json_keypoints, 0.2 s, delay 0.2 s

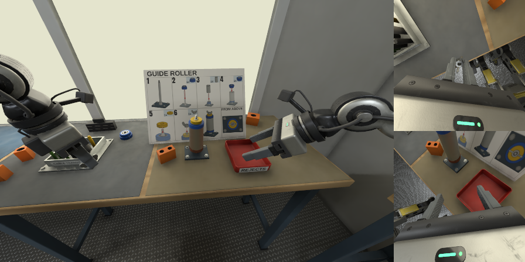R 415 -157 910, 36 61 -71, 86 -50 0, 80. L 362 274 910, 14 -9 -99, -57 -82 0, 17. Base. Head 0 34. Camera 128 0 1159, 83 0 -56, 0 -100 0
{"right": {"points": [372.4, -230.3, 995.3, 371.9, -131.9, 910.3, 458.3, -182.4, 910.2]}, "left": {"points": [345.3, 284.9, 1028.2, 351.7, 258.5, 909.9, 372.5, 288.9, 910.0]}, "base": [0.0, 0.0, 0.000], "head": [0.000, 0.595]}

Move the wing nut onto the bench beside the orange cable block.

{"right": {"points": [404.5, -172.9, 990.1, 403.9, -74.5, 905.1, 490.2, -124.9, 904.9]}, "left": {"points": [362.6, 203.8, 1015.0, 370.0, 189.6, 895.7, 376.1, 208.6, 895.5]}, "base": [-0.2, 0.0, 0.000], "head": [0.000, 0.597]}
